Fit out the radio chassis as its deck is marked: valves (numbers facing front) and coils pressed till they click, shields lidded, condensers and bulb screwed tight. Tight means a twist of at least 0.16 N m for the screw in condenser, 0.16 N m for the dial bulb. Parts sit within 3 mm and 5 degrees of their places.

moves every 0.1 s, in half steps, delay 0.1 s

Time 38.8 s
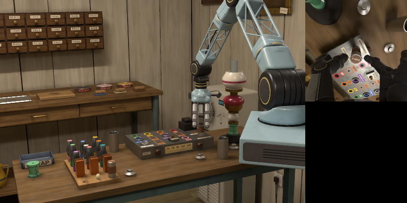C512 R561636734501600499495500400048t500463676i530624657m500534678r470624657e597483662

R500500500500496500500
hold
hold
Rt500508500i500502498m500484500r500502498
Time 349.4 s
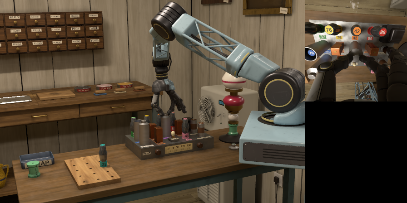C512 R514623739506600501592494538016t500479675i530597676m500519677r470595676e520507634

hold
R500506500t500509497i500499500m500485494
R500502500t500503499m500495498
R500500500t500499500i500501500m500500501
Ri500501500m500501500
Rt500499500
Rt500499500
Rt500497500m500502500
Rt500496500m500504500
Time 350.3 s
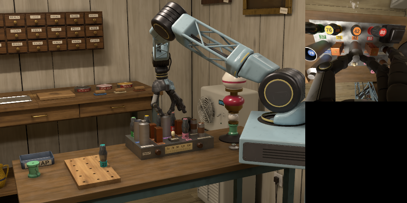C512 R515623739506600500592494538021t500476675i530597676m500521677r470595676e520507634

Rt500496500
Rt500499500i500510494m500501500r500511494
R500492498t500497500i500516491m500504500r500519489
R502480496t500493501i500516490m500507501r500520488
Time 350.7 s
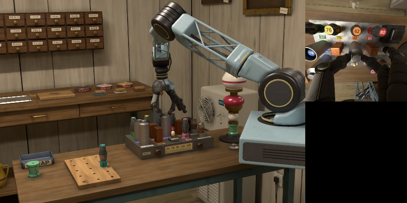C512 R515623739506600500592494538028t500473675i530605671m500524677r470604672e520507633

R513464483t500490501i500514490m500511501r500518488
R530454466i500511491r500513491
R551466447500498500500i500513489m500505500r500508493e509446455
R570494435t500497500r500504496e509448455
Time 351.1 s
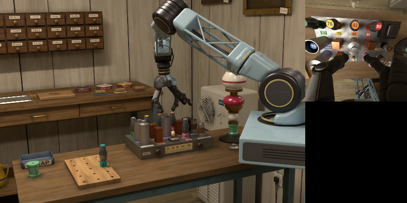C512 R520615733506600501592494538046t500464676i530619662m500534678r470622659e522498627

R583524428500498500500i500505496r500502498e514454463
R594536430i500505496
R602542435500498500500
R605546445i500502498
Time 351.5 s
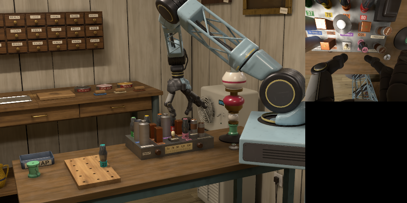C512 R538621719505600502592495539048t500463676i530624658m500535678r470624657e526489622

R609552455500498498500
R610554465500498498500e530490532
R613552475e535498546
R615552486500498500500e542502557
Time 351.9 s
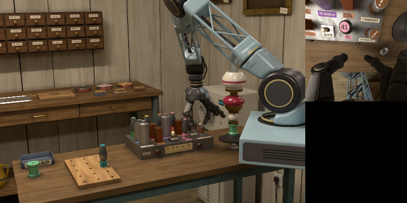C512 R561632712505600502591494541049t500463676i530623659m500535678r470624657e533485628

R618552498
R617552508500498500500
R612552521500498500500
R606550533500496500500
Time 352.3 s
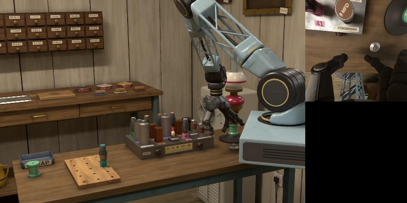C512 R584643713505600502590495542049t500463676i530623659m500535678r470624657e545488643

R591546540
R573538541
R550526533
R532516524502498500500
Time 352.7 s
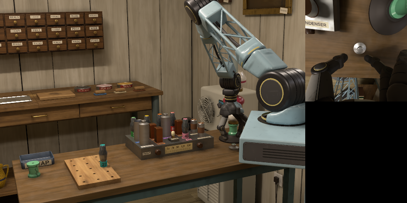C512 R600651721505600501590495543049t500463676i530623659m500535678r470624657e554495656

R515508513
R506504506
hold
hold
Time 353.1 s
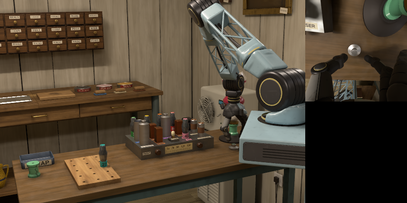C512 R602652723505600502590495544049t500463676i530623659m500535678r470624657e556496658

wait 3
R496512502t500502500i500502498m500498500e492514505
R492526503t500505500m500495500
R492536503m500495500
R496532502t500505500m500495500
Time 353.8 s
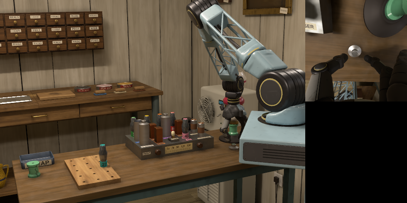C512 R601656723505600502590495544043t500465676i530622659m500532678r470624657e555499660

R498526500t500505500m500495500
R498518500t500505500m500495500
R500508500t500505500m500495500
Rt500505500m500495500
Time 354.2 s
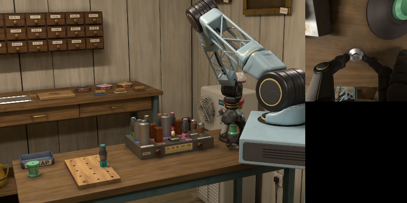C512 R600661723505600502590495544032t500471676i530622659m500526678r470624657e555502662

Rt500505500m500495500
Rt500505500m500495500
Rt500505500m500495500
Rt500505500m500495500
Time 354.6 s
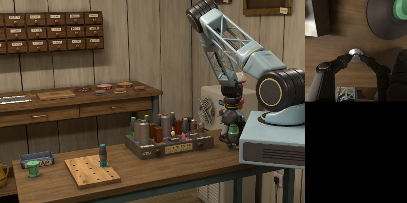C512 R600661723505600502590495544021t500476676i530622659m500521678r470624657e555502662

Rt500501500m500498500
Rt500505498i500501499m500491496r500497503
Rt500510496i500497502m500482493r500493506
Rt500514494i500493505m500478490r500493506
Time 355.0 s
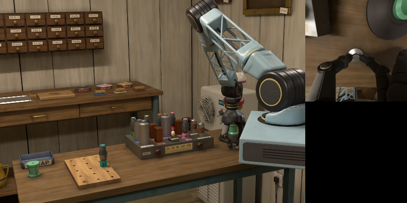C512 R601661723505600502590495544017t500478676i530620661m500518678r470622659e555502662

R500490500i500492506r500492506
R500480500t500514495i500495504m500479491r500492506
R500470500i500498501r500492506
R500470498r500492505
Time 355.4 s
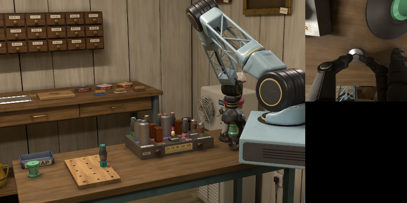C512 R601657724505600503590495544016t500479675i530609670m500518678r470612667e555499660

R500480498i500499500r500492505
Ri500495503r500492505
R500498500i500493504r500492505
Ri500493504r500493504
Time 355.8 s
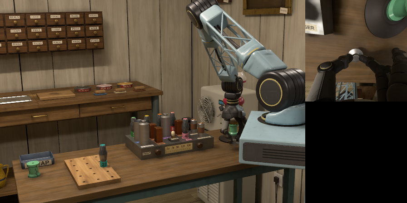C512 R601655723505600502590495544016t500479675i530605672m500518678r470603673e555498659

hold
R494498496i500496502
R483492491
R462482478500502500500
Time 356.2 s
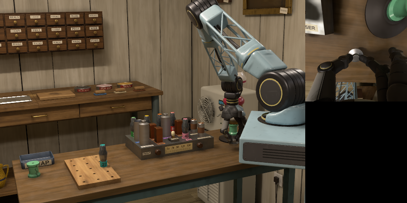C512 R599654723505600502590495544016t500479675i530599675m500518678r470599675e554497658

R439470464i500498501r500498500
R415460454
R401454450i500498501r500498501
R391452453498502500500r500498501e432470412
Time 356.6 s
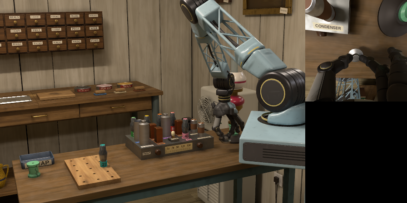C512 R584647714505600503590495543016t500479675i530598675m500518678r470596675e546490646

R387450457
R385450462498502500500
R384450470
R382452478498502500500
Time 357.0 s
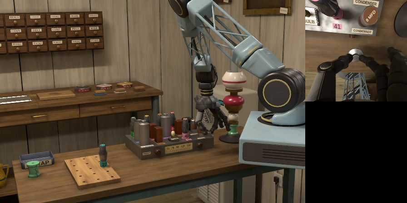C512 R561636706505600502591495542016t500479675i530597676m500518678r470595676e534485627

R381452486
R381450494498502500500
R380450502e456510443
R379452512500502500500e459518455
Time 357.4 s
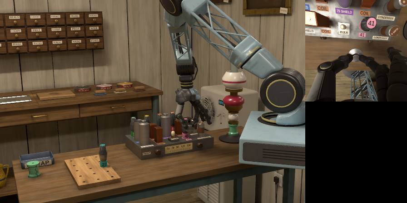C512 R537626704505600501591495541016t500479675i530597676m500518678r470595676e525485614

R379456518500502500500e464522466
R383456526
R384456534498502500500
R385458542
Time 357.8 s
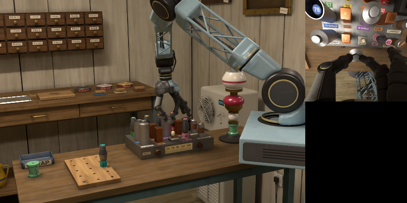C512 R512617709506600501592494539016t500479675i530597676m500518678r470595676e518490609

R387460548500502502500
R393464551500502502500
R401470553
R417492548e481556539
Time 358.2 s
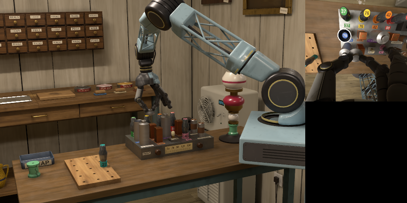C512 R490610718506600500592494538016t500479675i530597676m500518678r470595676e514499614

R437522540
R458540529
R479538517
R492522507
